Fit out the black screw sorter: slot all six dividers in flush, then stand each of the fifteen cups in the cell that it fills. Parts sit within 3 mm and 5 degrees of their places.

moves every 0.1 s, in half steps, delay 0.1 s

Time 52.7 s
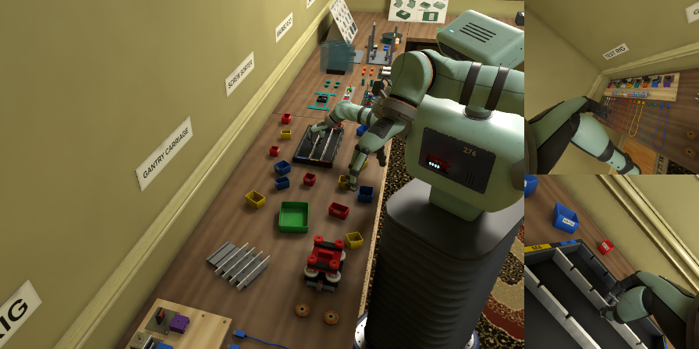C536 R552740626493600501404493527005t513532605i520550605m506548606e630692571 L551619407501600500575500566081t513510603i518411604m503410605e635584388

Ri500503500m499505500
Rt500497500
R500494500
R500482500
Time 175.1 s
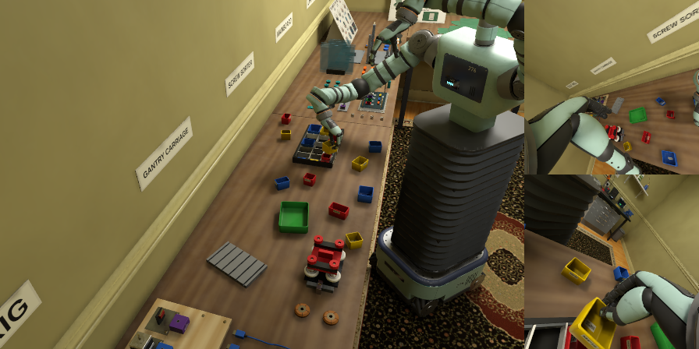C536 R566722594500600500561500421000t513532604i519543605m505544605e601692660 L593619554500600500589500545081t513510603i518411604m503410605e671584516

R486502596502436501500
R488510584502444501500
R491520566502456501500e485468516
R497522539502474499500e489478509
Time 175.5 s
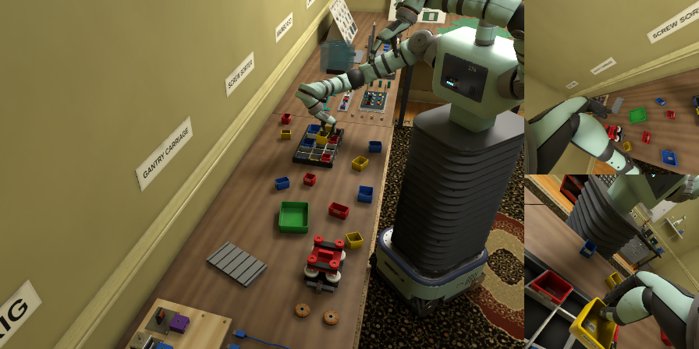C536 R562722615500600500590500457000t513532604i519543605m505544605e596684667 L593619554500600500589500545081t513510603i518411604m503410605e671584516

R500518515e494490500
R501510502500498500500e497496497
Rt500510496m500496498
hold
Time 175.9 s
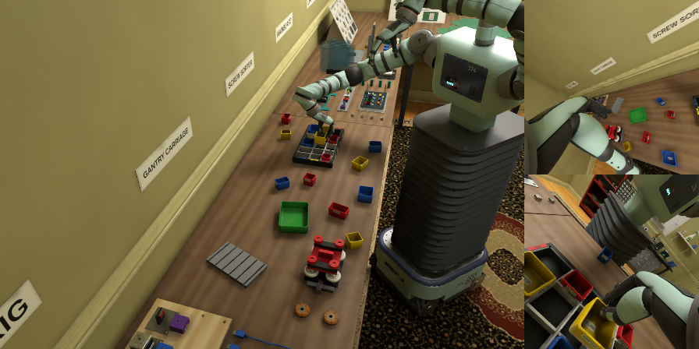C536 R561726620501600500595499468000t513532604i519543605m505544605e595682668 L593619554501600500589500545081t513510603i518411604m503410605e671584516

hold
hold
hold
R503500497
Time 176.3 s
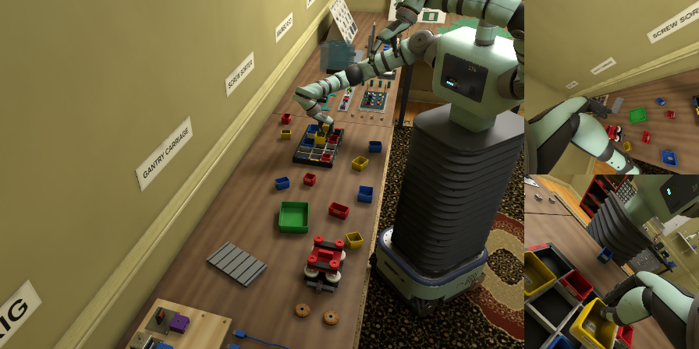C536 R561726620501600500595500468000t512532604i519543605m506544605e595682668 L593619554501600500589500545081t513510603i518411604m503410605e671584516

hold
hold
hold
R504506499504502501500
R506512500508504502500
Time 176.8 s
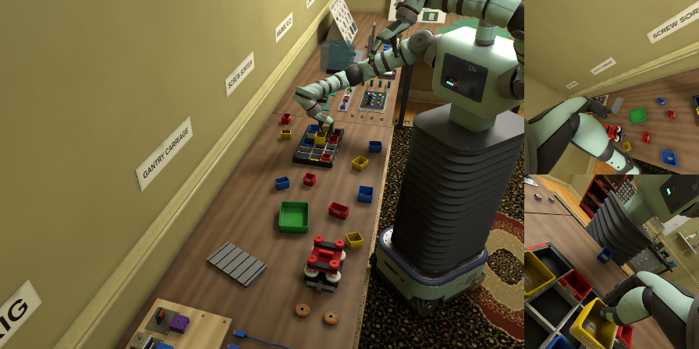C536 R561726620500600500595500467000t512532604i519543605m506544605e595682668 L593619554501600500589500545081t513510603i518411604m503410605e671584516

R506518500506504502500
R504520501
R502518501
R502514499
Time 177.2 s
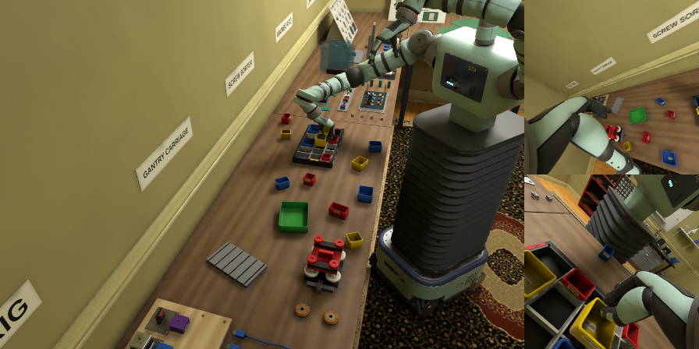C536 R562729620500600504594501465000t512532604i519543605m506544605e596683668 L593619554500600500589500545081t513510603i518411604m503410605e671584516

R502512499
R502512501
hold
R502502499
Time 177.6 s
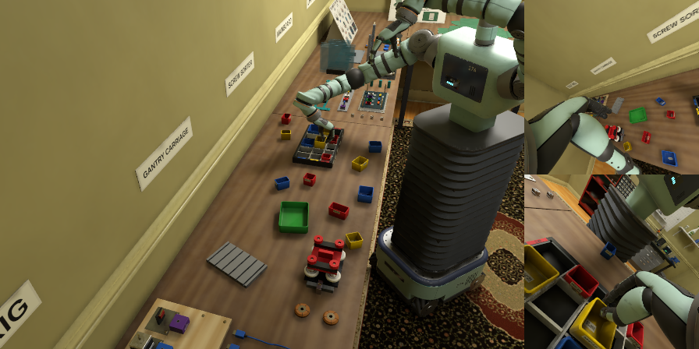C536 R562732620500600504594501465000t512532604i519543605m506544605e597685666 L593619554500600500589500545081t513510603i518411604m503410605e671584516

hold
hold
R502506499
R502510499
R504514501
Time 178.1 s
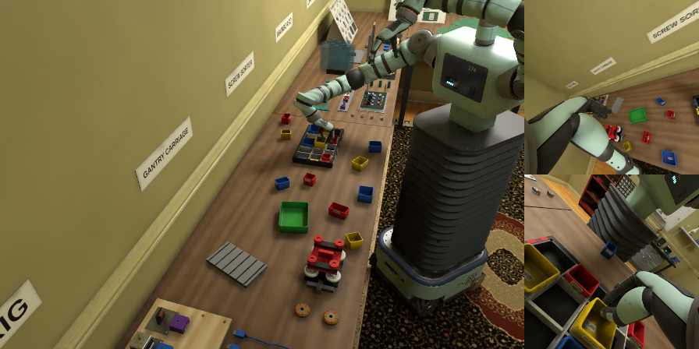C536 R562733620500600504594501465000t512532604i519543605m506544605e597685666 L593619554500600500589500545081t513510603i518411604m503410605e671584516

R504518501t500507498i500496498m499497499
R502518499t500502499i500499499m500499499
R502512499t500499500i500501500m500501500
R502506499t500499500i500502500m500501500
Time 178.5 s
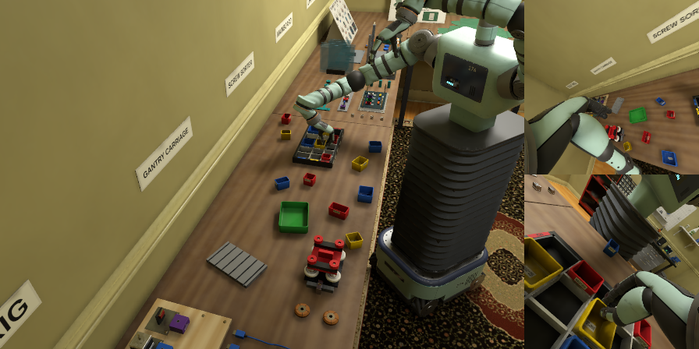C536 R562737620500600504594501465000t512532604i520543605m506544605e598687665 L593619554501600500589500545081t513510603i518411604m503410605e671584516

Rt500499500i500502500m500502500
Rt500498500i499503500m500503500
Rt500494500i499507500m500507500
Ri500508500m500507500
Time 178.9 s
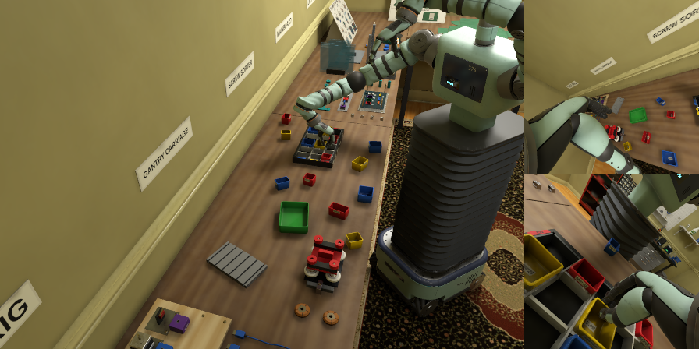C536 R562737620500600504594502465004t512530604i519546605m506546605e598687665 L593619554500600500589500545081t513510603i518411604m503410605e671584516

Rt501497500
R502490501i501503500
R502476499
R501462496500504500500
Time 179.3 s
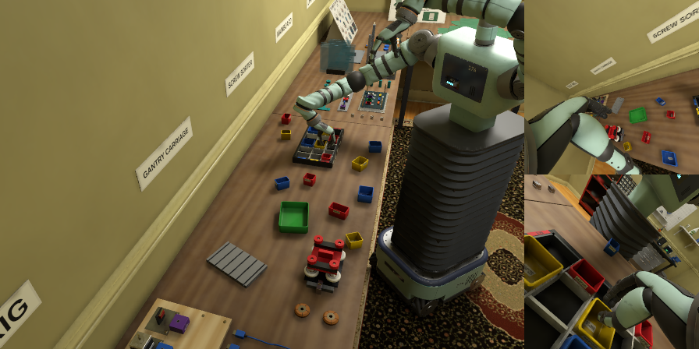C536 R562736620500600504594501465015t513525604i519553605m506553605e598687665 L593619554501600500589500545081t513510603i518411604m503410605e671584516

R499452489500508500500
R491460472500522500500
R483474453498540499500
R476488434498554501500
